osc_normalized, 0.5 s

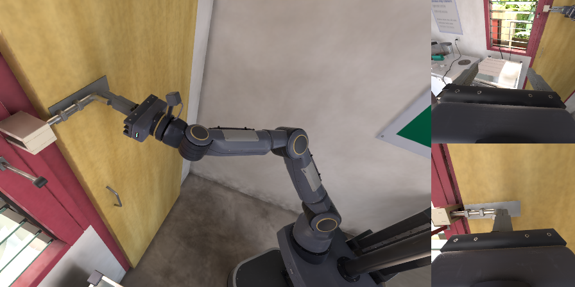R 687 -542 1434, 74 -64 20, -65 -76 0, 0. L 313 257 1213, 88 -46 -7, -47 -88 -3, 110. Camera 660 -103 1755, -38 -57 -73, -91 38 17

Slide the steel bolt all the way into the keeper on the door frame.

[0.120, 0.117, 0.004, 0.000, 0.000, 0.001, 0.91, -0.007, -0.007, 0.003, 0.000, 0.000, 0.001, -1.00]
